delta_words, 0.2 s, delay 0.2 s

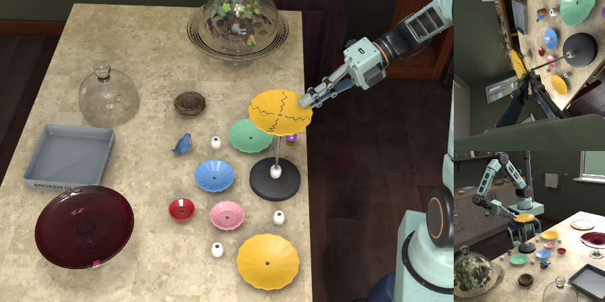R 178 892 894, -83 40 -38, 37 92 17, 6. Base. Camera 1143, 0 77 64, 100 0 0

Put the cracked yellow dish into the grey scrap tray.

R left 48 up 54 tipaway 1 cw 3 tipright 2 close 6
